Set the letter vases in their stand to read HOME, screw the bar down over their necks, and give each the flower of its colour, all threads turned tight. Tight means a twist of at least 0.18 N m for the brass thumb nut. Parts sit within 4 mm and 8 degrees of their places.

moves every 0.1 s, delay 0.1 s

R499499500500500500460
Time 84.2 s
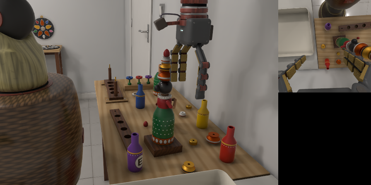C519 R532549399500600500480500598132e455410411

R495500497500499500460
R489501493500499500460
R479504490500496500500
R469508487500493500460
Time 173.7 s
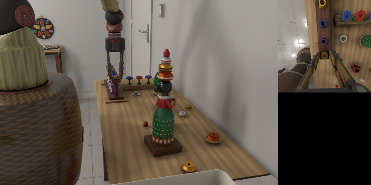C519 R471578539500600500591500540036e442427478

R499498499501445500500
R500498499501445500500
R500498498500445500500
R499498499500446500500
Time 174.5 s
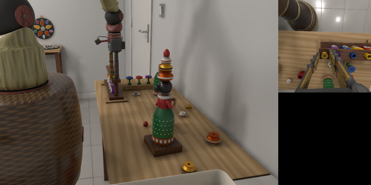C519 R471578539500600500452500588036e442427478

R499499499500445500500
R499499499500445500500
R499498499500446500500
R499498499500448500500
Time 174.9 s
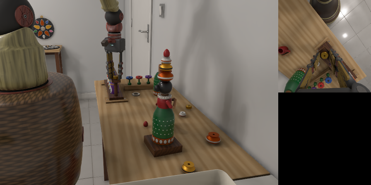C519 R471578539500600500403500524036e442427478

R499498499501457500500
R500498498501468500464
R500498498500483499500
hold
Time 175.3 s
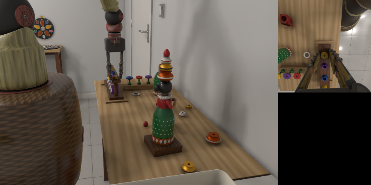C519 R471578539500600501406500467036e442427478

hold
R499498499500500500500
hold
hold
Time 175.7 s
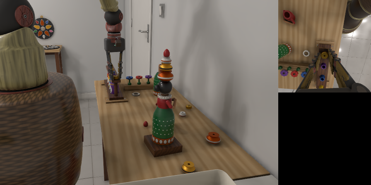C519 R471578539500600500406500465027e442427478

hold
hold
hold
hold
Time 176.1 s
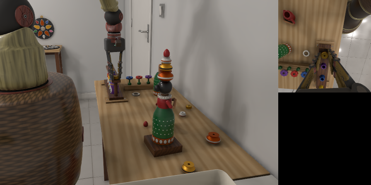C519 R471578539500600500406501465026e442427478

hold
R499498499500509500500
R499498499500520500500
R499498499500531500500
R499498499501539500500
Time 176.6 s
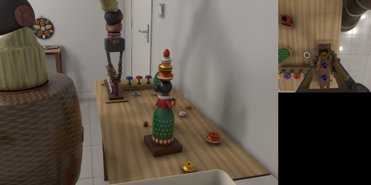C519 R471578539500600500401500485026e442427478

R500498499501542500500
R500498499500543500500
R499498499500544500500
R499498499500544500500
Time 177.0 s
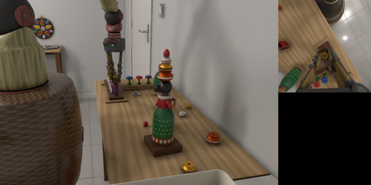C519 R471578539500600500412500547026e442427478

R499498499500543500500
R499498499500543500500
R499498499500544500500
R499498499500543500500
